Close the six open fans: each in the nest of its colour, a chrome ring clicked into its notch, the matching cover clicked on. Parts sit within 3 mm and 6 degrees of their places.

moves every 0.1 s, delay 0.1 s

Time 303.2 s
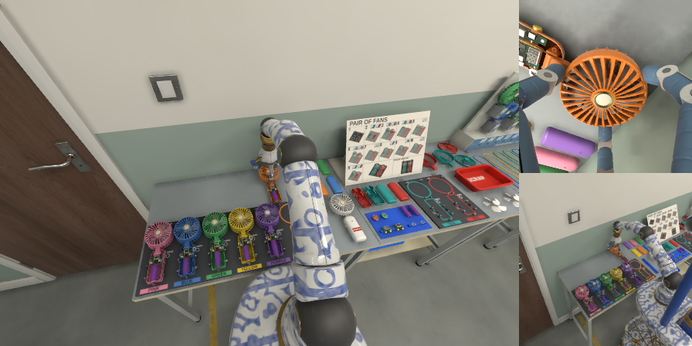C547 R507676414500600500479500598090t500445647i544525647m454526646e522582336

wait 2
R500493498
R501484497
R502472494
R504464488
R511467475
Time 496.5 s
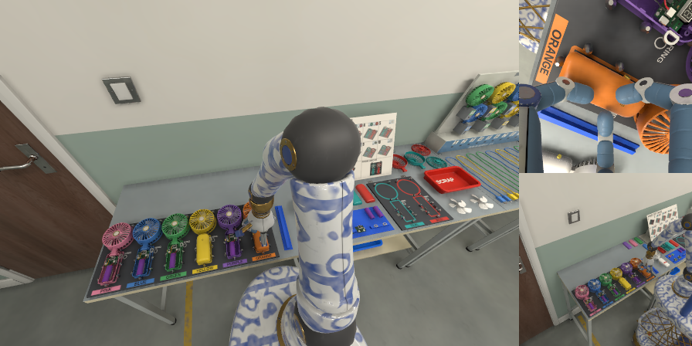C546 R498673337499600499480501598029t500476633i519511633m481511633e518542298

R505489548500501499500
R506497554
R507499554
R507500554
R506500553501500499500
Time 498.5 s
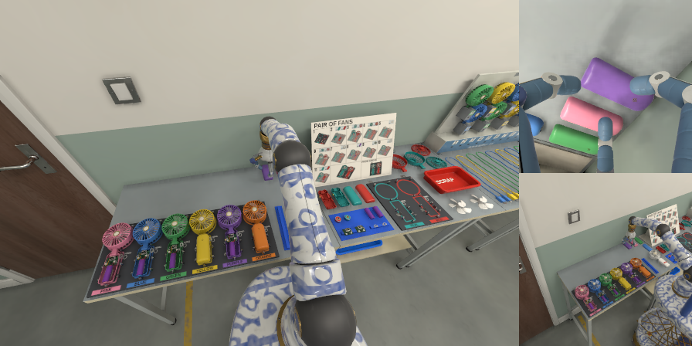C546 R507675420500600500482500598056t500463638i531519637m469518638e518588343

R500506500
R500511499
R501516499500499500500
R501518499
R500516500
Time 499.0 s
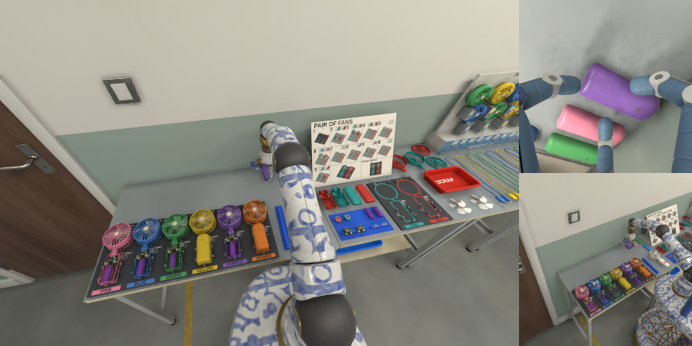C546 R507681420500600500481500598056t500463638i531519637m469518638e518590344

R500511500t500502498i498498497m502499497
R500505500t500506495i496497495m504498495
R500502500
R500501500i496498497m503498497
Rt500500501i499500500m501500500
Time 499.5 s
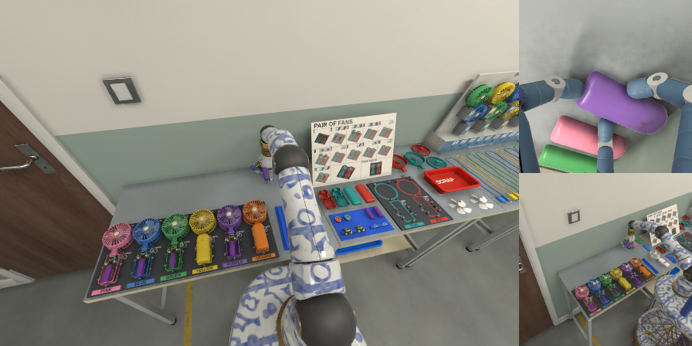C546 R507685420500600500481500598049t500468634i528516633m472516634e518592345

Rt500499503i496498499m504498499
hold
Rt500501499i495497497m505498497
hold
Rt500502499
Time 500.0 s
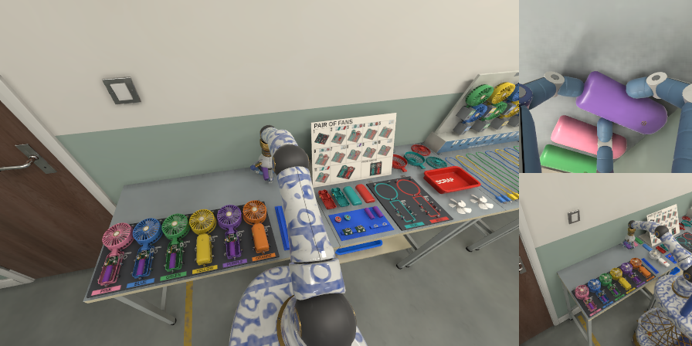C546 R507685420500600500481500598049t500467635i528515633m472515633e518592345

Ri495499498
R500497500
R500490500
R500479499
R500466498
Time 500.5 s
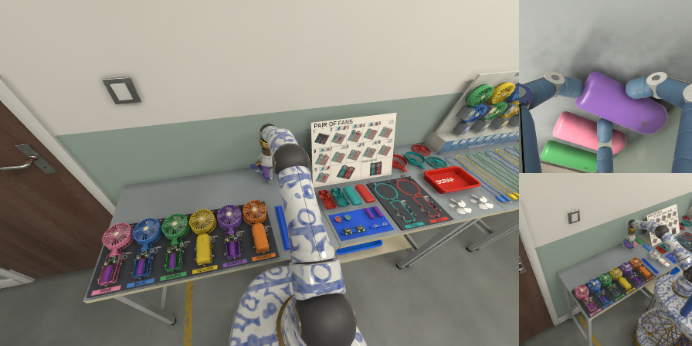C546 R507682420500600500481500598048t500468635i528515633m472515633e518591345

R498461489
R493466473
R489476459
R487489450500499500500
R487498446
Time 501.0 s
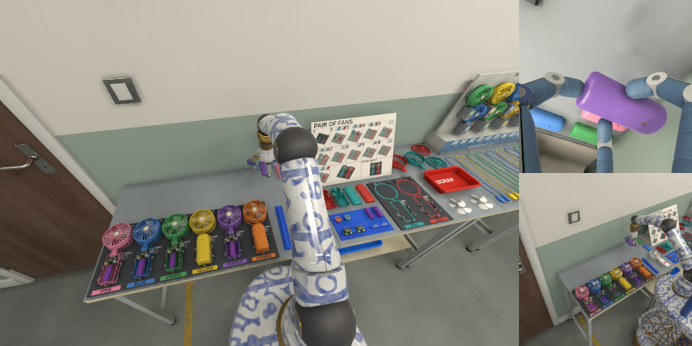C546 R503666407500600501481499598048t500468635i528515633m472515633e518572335

R486500445
R486500446499500501500
R486500445
R486500445
R485500446i494500498
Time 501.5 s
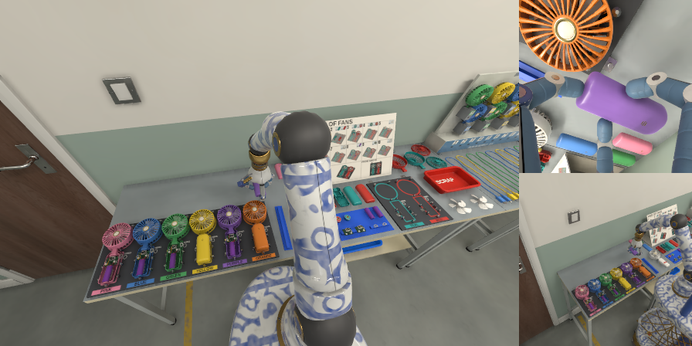C546 R496666377500600501480499598048t500468635i528515633m472515633e516553317

R485500446
R486500446
R486500446i495499498
R485500446
R485501448499499500500
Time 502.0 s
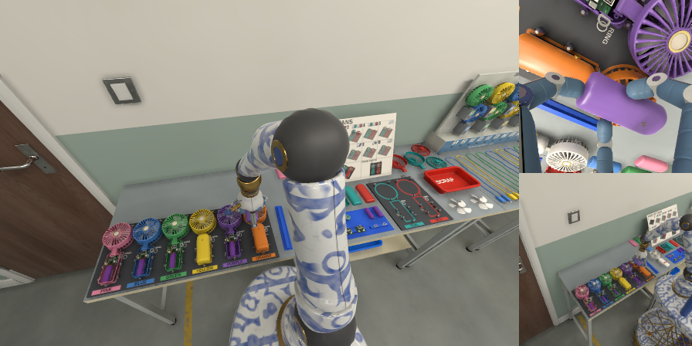C546 R489666348500600501480499598048t500468635i528516633m471515633e514543300

R486503450
R490506461
R494510478499500501500
R497509491
R499505497
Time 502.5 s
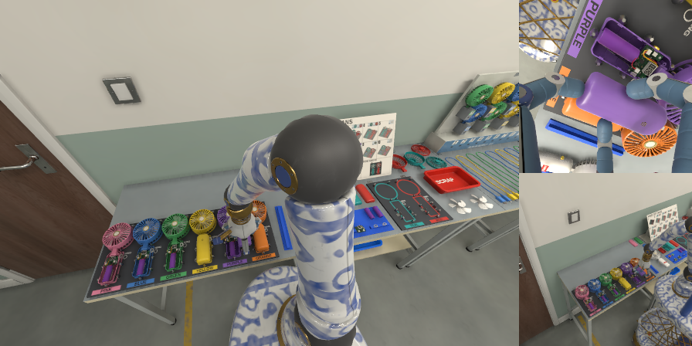C546 R484669328500600501479499598048t500468635i528516633m471515633e513539290

R500501499499500500500m505499498
hold
Rt500501499
R497501500
R493503498
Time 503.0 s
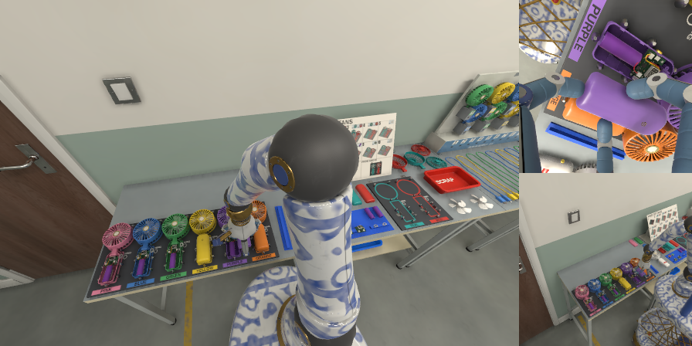C546 R483670327500600500479500598048t500468635i528516633m471516633e513540291

R486507495m506499498
R478511493500500499500
R478513493
R485513495
R493512497
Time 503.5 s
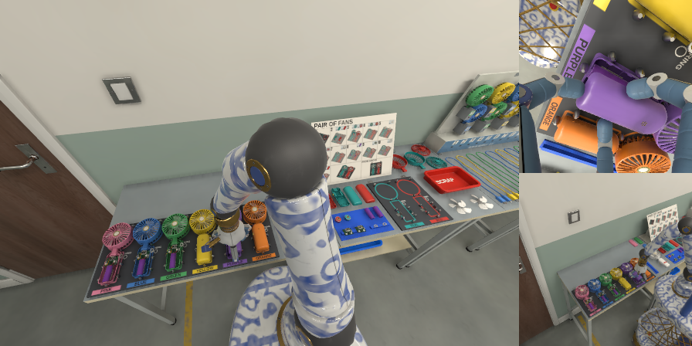C546 R475675324502600500479501598048t500468634i528516633m471516633e506543294

R497510499
R499506500i497499499m503500499
Rt500500501i499500500m501500500
Rt500499501i501501501m499501501
Ri502501503m498501503
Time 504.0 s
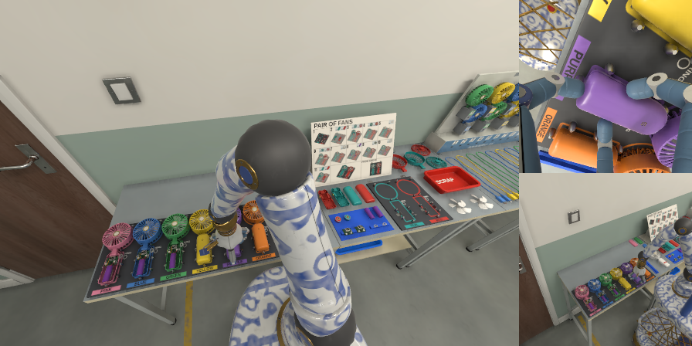C546 R473679324501600500479500598049t500468635i528516633m471516633e502545296

Rt500497503i503502504m497502504
hold
Rt500499501i502501502m498501502
Rt500499500m500501501
Rt500499499m500500501
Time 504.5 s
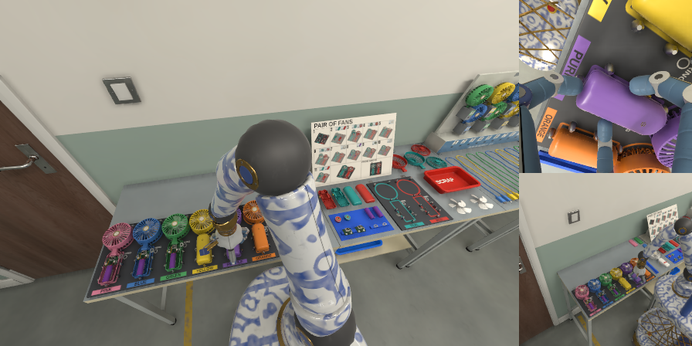C546 R473679324501600500479500598055t500466637i531518637m468518637e502545296

Rt500499500i500500501
Rt500498501
Rt500499501
hold
Rt500499501
Rt500498501
hold
R500499500
R500493500
R500488501t500501499i498499497m503499497
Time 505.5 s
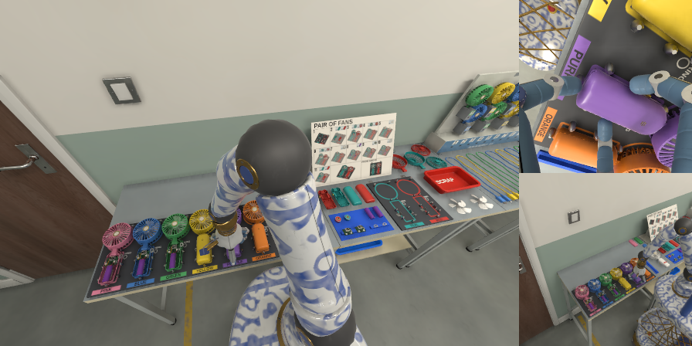C546 R473678324501600500479501598057t500464638i532518638m468518638e503545296

R500489504t500509495i493496495m508496495
R499493509t500512494i490494495m511494495
R498496512i490495497m510495497
R498499511i494497499m506497499
R499502508t500502500i496498500m504498500
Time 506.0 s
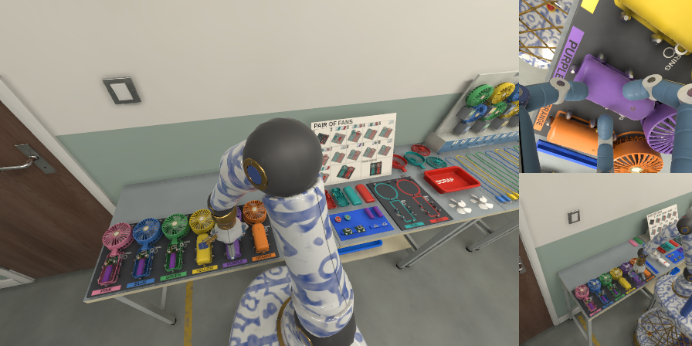C546 R473674327501600500479500598037t500474633i523513633m477513633e505543295

R499503505t500502500i498499500m502499500
R500503503t500498501
R500504501t500503500
R500506500t500502500
R500506500
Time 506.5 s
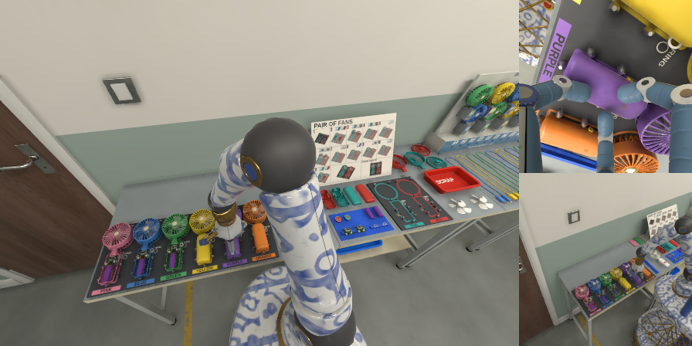C546 R472676330501600500479500598030t500475633i519511633m481511633e504545297

R500507500
R500509500t500500501
R500511500
R500512500i499499500m502499500
Rt500500501i497498499m503498499
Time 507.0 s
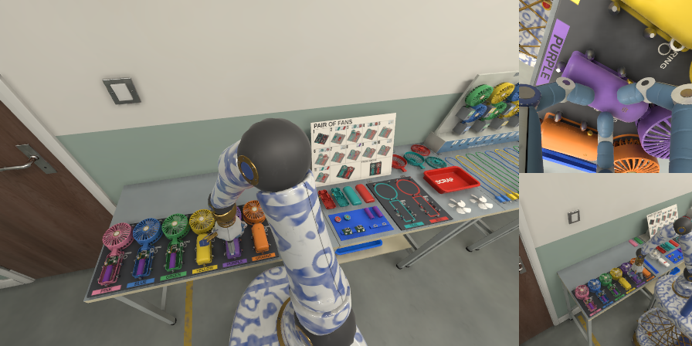C546 R472677330501600500479500598027t500479630i519511631m481511631e502546299

Ri497498500
hold
R501510499m503499501
R501509499t500499503
R501503499t500496504i501501503m499502504
R502495500500500499500t500490507i507504506m493505506
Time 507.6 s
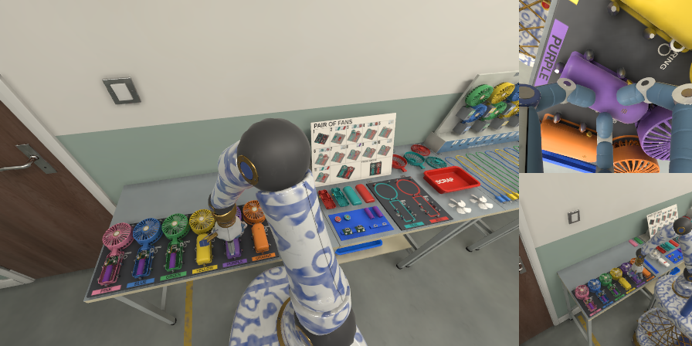C546 R472677330500600500479500598026t500480628i519511630m482509629e502546299

R508483505500499499500t500486507i512507507m488508507
R515473513500497499500t500488505
R525478523500495499500t500493501i507504502
R533489532500494498500m497502501
R537496536500494497500
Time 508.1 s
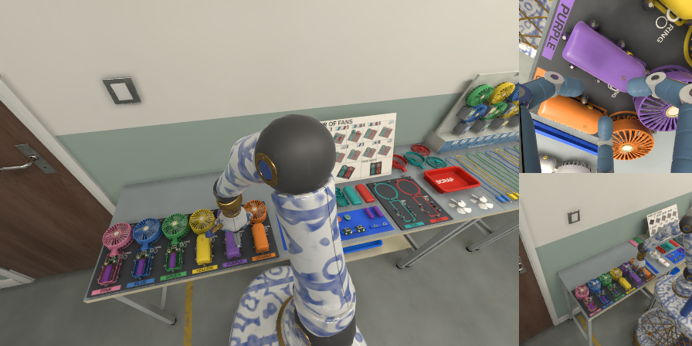C546 R479668336502600500475500597052t500466636i529517637m471517637e510542295

R540499536500494497500
R540500536500493498500
R539499536500493497500
R538500536500493497500
R538500536500492497500
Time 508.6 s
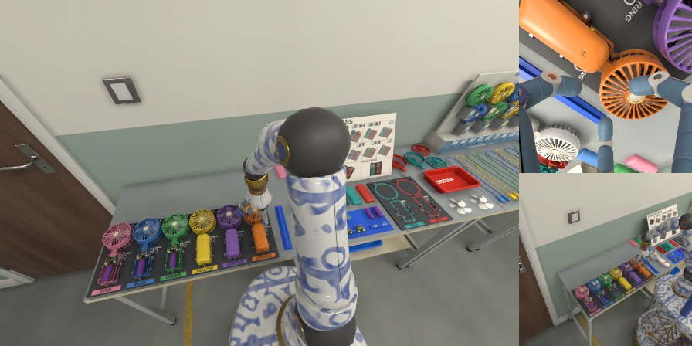C546 R499667355505600500463502593054t500465635i531517637m470517637e516545304

R538500536500492497500
R539500536500492497500
R538500536501493498500
R538500535501493498500
R538499536501493497500
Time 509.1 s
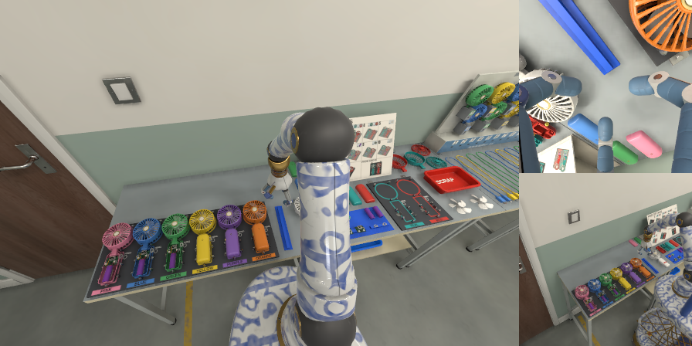C546 R520668375509600500450504586054t500465635i531517637m470517637e524551315

R538500536500493497500
R538500535500493497500
R537502535501493498500
R533508531501494498500
R527515526501496498500
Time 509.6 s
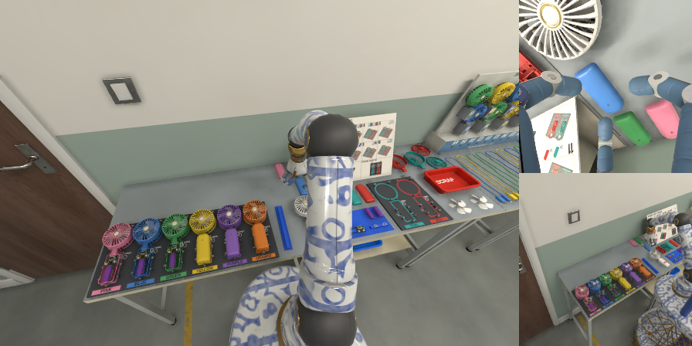C546 R541668395513599501439507579054t500465635i531517637m470517637e532560326

R515517515501497498500
R504516505501498499500
R499509500
hold
R500500500500500500500
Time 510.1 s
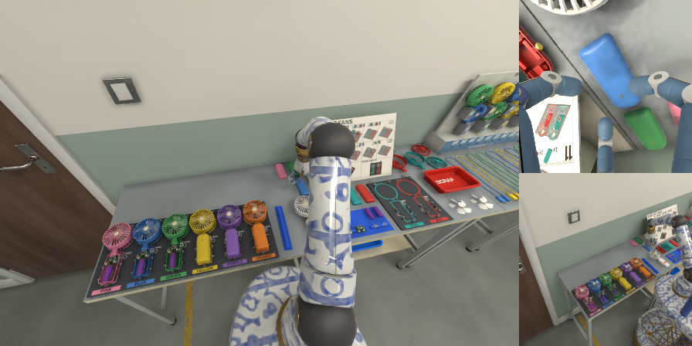C546 R548675402514599503435507576054t500465635i531517637m470517637e536568333

hold
hold
R499508500500499500500
R498516501
R498518501500499500500
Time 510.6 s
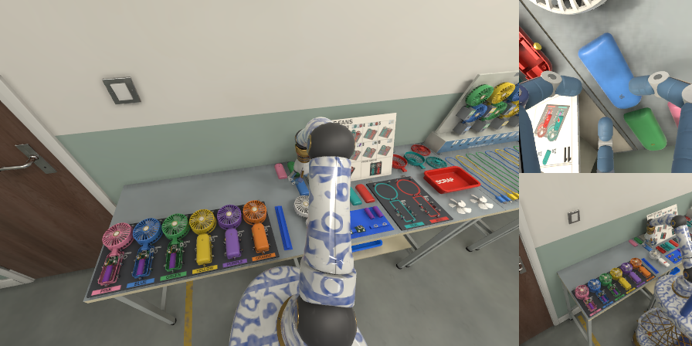C546 R548677403514599503435507575054t500465635i531517637m470517637e536569333

R499514500
R495507498
R489503498
R484502497m500501500
R480502496
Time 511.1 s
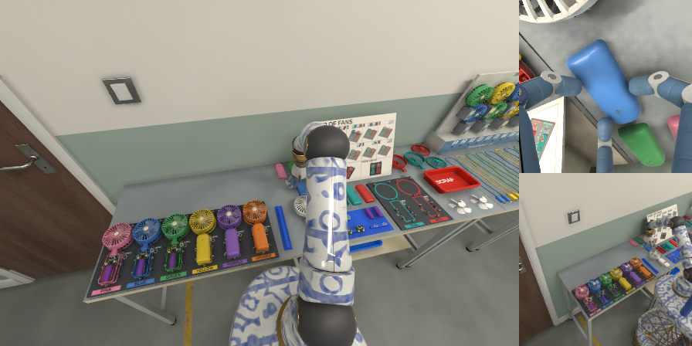C546 R546683402515599503434507575054t500465635i531517637m469517636e534571335

R479501495t500501501
R478501495t500499502m500502501
R478501496
R478502496t500498502
R481502496
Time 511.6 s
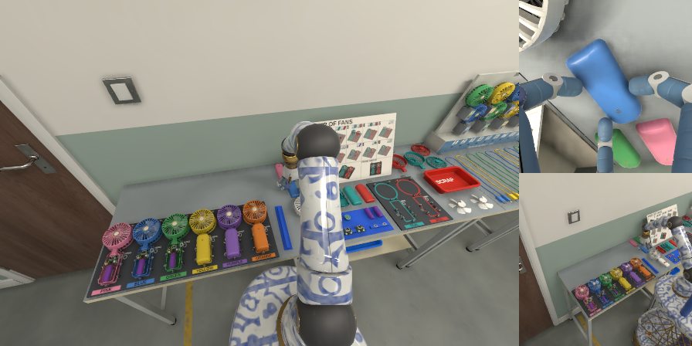C546 R535682400515599503434508575055t500465636i531517637m469518637e528570334

R483501496t500499502
R489496498t500499502
R495491498t500498502i501501501m500501501
R499490495t500499501m500500501
R500491491501502501500
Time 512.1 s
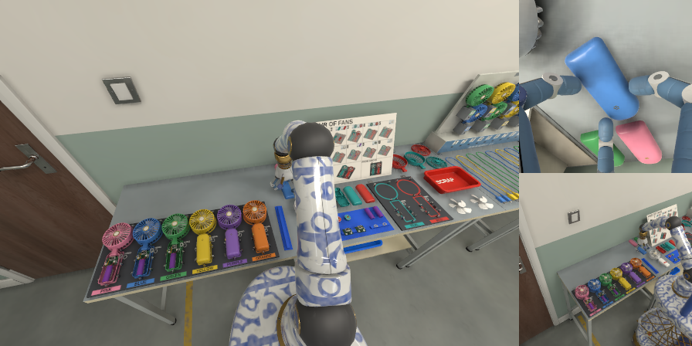C546 R529681398515599503434508575056t500464638i531517637m469519637e525568333

R500494491500508503500m500499500
R501496494500514504500
R501498495500517505500
R500497496500517505500
R500497496501517505500
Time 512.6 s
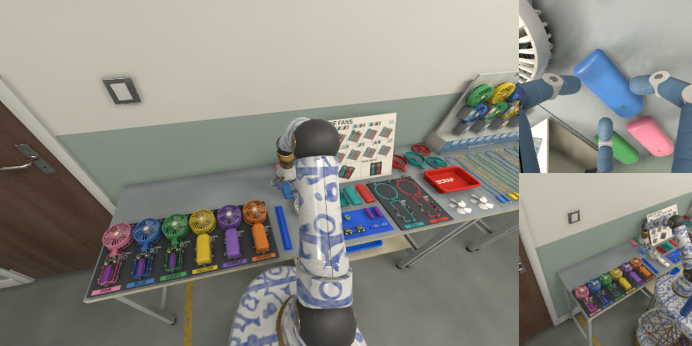C546 R529678394510600501448504585057t500463638i531518638m469518638e526564330

R501497496501517505500
R501497496500516505500
R501498496500515505500
R500499497500509503500
R500499499500503501500
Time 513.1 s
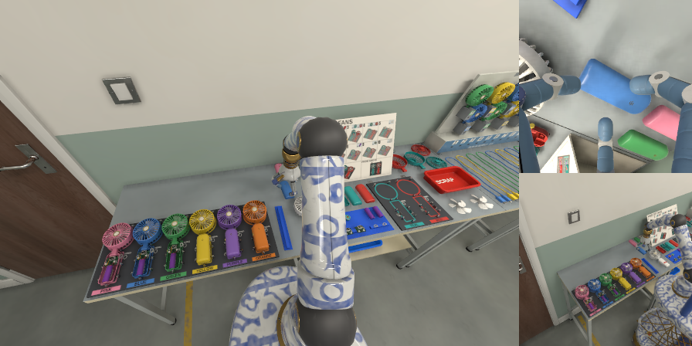C546 R528676392501600500477500597057t500463638i531518638m469518638e529562328

hold
hold
R501506499
R502513498
R502516499
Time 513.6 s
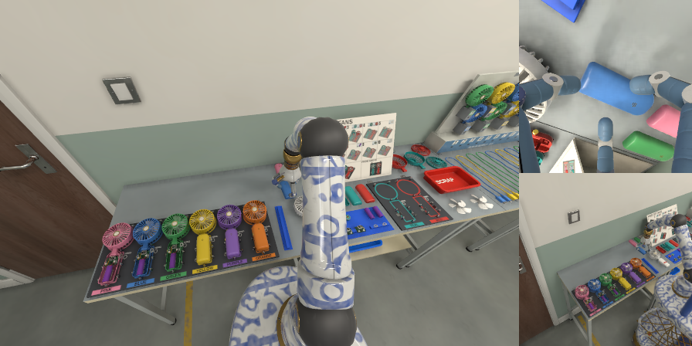C546 R529678392500600500479500598057t500463638i531518638m469518638e529563329

R501516499
R499513499
R497509499t500502498i498499497m502499497
R497505499t500505494i496497495m504498495
R498503500t500505495m504498495
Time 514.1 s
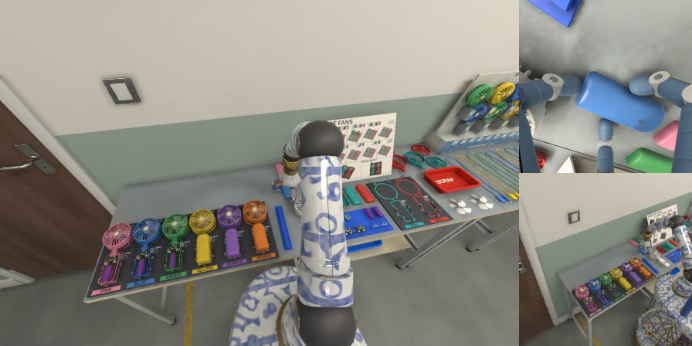C546 R528685391500600500479500598054t500464637i530518636m470518636e529566332

Ri496498497m504498497
Rt500501501i499500500m501499500
Rt500500503i496498499m504498499
hold
Rt500502500i495498497m505498497
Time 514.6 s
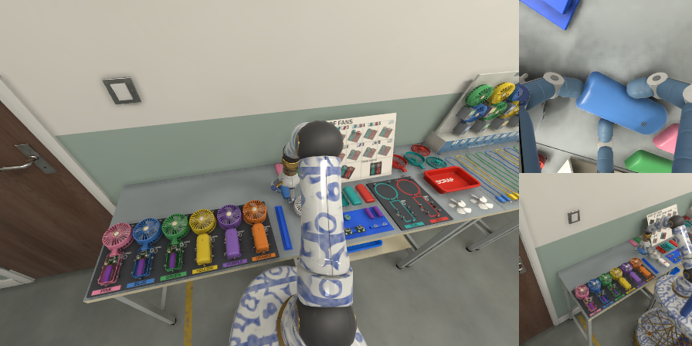C546 R528685392500600500479500598049t500467635i528516634m472516634e529566332

hold
R500500500
R500494500m505498498
R500485500
R500472499
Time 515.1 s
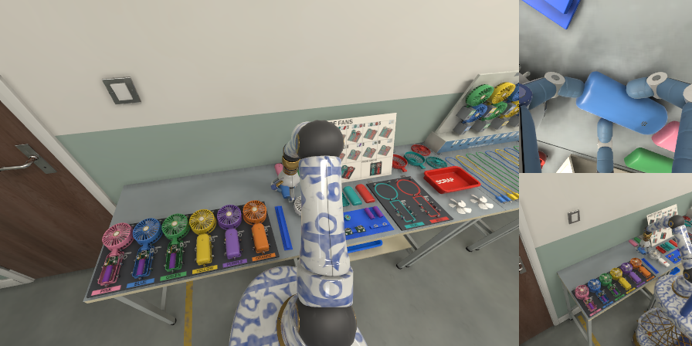C546 R528683391500600500479500598049t500468635i528515633m472516633e529566331

R496463497
R484463489m505499499
R470470480t500502499i495499499
R459483473
R455495470
